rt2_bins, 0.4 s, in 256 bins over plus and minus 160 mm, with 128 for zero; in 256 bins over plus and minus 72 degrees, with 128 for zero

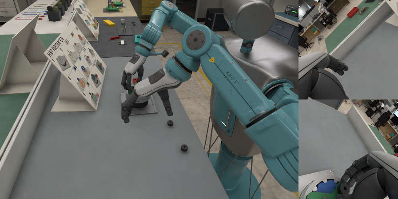R 547 -85 948, 0 -1 -100, 84 55 -1, 24, tips 15 27 124, 24 66 125, 6 66 125. L 540 232 1061, 1 0 -100, -100 0 -1, 96, tips 15 12 123, 21 -106 124, 4 -106 125. Base. Camera 620 642 1409, -16 -80 -58, -99 17 3

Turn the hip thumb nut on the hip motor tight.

0 129 128 128 128 128 198 186 128 128 128 128 128 129 128 129 129 128 128 128 128 128 128 0 128 128 128 128 128 128 128 128 128 128 128 128
